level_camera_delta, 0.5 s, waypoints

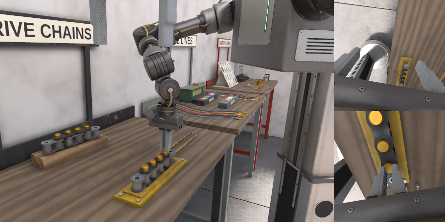R 4 347 845, 0 100 0, -89 0 46, 12. L -52 -8 376, 0 100 0, -83 0 56, 110. Base. Camera 440, 1 25 97, 100 -3 0

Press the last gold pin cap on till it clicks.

R501518500500500500500 L500500500 B500500500
